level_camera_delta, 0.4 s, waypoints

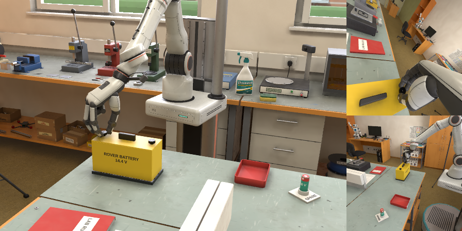R -241 529 1327, 0 100 1, -87 1 -50, 15, tips 20 49 176, 34 85 178, 8 86 178, -15 61 79, -31 60 72. Base. Camera 686, 1 33 94, 100 -2 0

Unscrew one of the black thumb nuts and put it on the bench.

R501498499499542500504t500497500i500501500m501501500r500500500l501500500 B500500500
